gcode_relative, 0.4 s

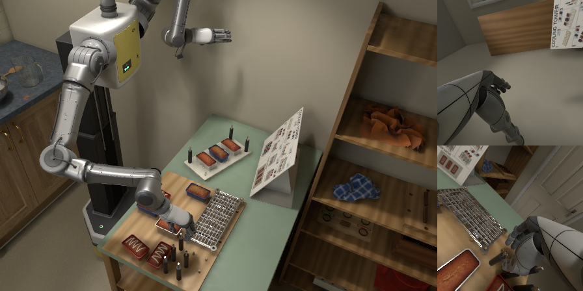R 562 -555 122, 0 0 -100, 100 9 0, 32, tips 15 26 134, 25 74 136, 6 75 135, -12 75 131. L 456 230 515, 31 88 -37, -92 18 -35, 104, tips 9 10 133, 25 -112 135, 6 -113 135, -11 -113 131. Camera 836 -1297 1245, -16 74 -66, 96 27 7

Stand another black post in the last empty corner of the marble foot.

T1 G91 G1 X-0.5 Y0.1 Z-44.2 A0.0 B-0.2 C0.0 S31.9
